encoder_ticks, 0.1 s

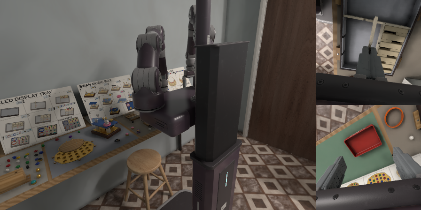R joints 35 12 21 121 0 25 -18, 305 -363 176, 1 -1 -100, 30 95 0, 94. L joints -49 37 26 92 -4 27 -37, 323 -101 78, 0 5 -100, 100 0 0, 3. Torso joints 788. Base. Camera -462 536 497, 74 -56 -36, -62 -78 -7
2448,2186,2287,3428,2045,2332,1849,94,1493,2463,2341,3100,2000,2361,1622,3,788,0,0,2048

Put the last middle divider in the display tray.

2447,2187,2287,3428,2045,2332,1849,94,1465,2481,2349,3093,2008,2346,1644,0,788,0,0,2048
